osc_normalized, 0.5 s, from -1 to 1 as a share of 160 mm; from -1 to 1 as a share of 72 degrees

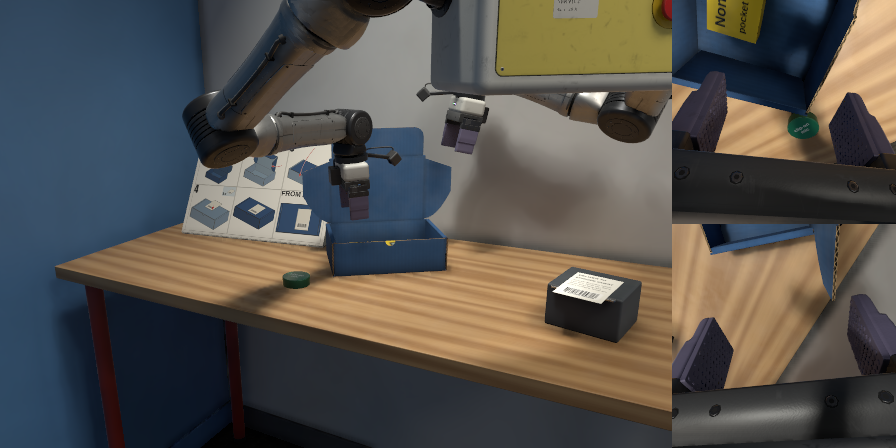R 550 -58 259, 1 21 -98, 100 -3 0, 94. L 487 189 142, 6 -6 -100, -100 -6 -5, 84. Camera -689 383 437, 96 -13 -27, -14 -99 -2

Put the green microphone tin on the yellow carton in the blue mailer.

[0.000, 0.000, 0.000, 0.000, 0.000, 0.000, -1.00, -0.332, 0.678, -0.258, -0.064, 0.020, 0.092, -0.78]
